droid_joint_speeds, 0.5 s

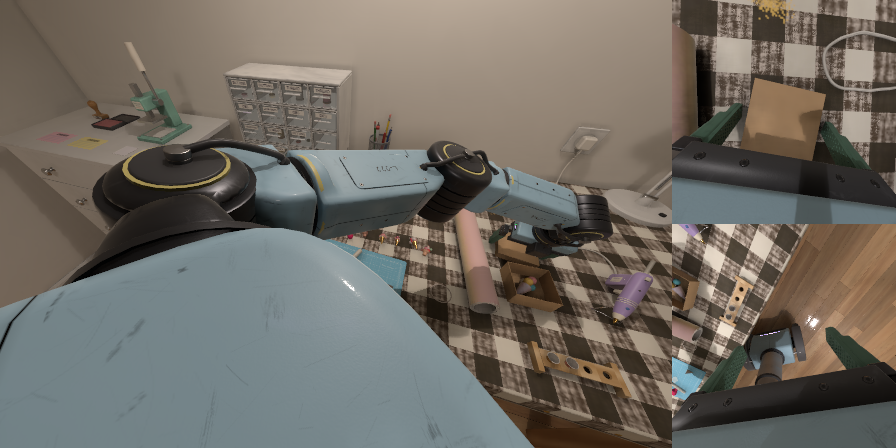R joints 91 43 -78 103 -86 102 -120, 445 -198 232, 0 0 -100, 0 -100 0, 110. L joints 78 5 -102 37 -113 65 -103, 663 160 17, 35 25 -90, 58 -82 0, 110. Torso joints 216. Camera 59 70 498, 33 60 -73, 88 -48 0

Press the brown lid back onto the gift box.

[0.00, 0.00, 0.00, 0.00, 0.00, 0.00, 0.00, 0.00, 0.00, 0.00, 0.00, 0.00, 0.00, 0.00, 0.00, 0.18, 0.000]
